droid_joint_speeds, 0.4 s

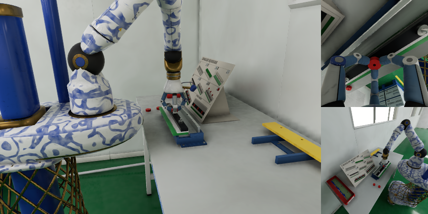R joints 13 41 47 127 -54 36 -126, 383 168 74, 0 1 -100, -93 -36 -1, 23, tips 0 -20 132, 17 10 132, -16 9 132. Torso joints 575. Base. Camera 165 -772 406, 16 94 -30, 98 -18 -4

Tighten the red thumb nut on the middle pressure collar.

[-0.34, -0.20, -0.44, 0.01, 0.46, -0.24, 1.65, 0.94, 0.000, 0.000, 0.000, 0.000, 0.000, 0.000, 0.000, 0.000, 0.000, 0.000, 0.000, 0.000, 0.000]
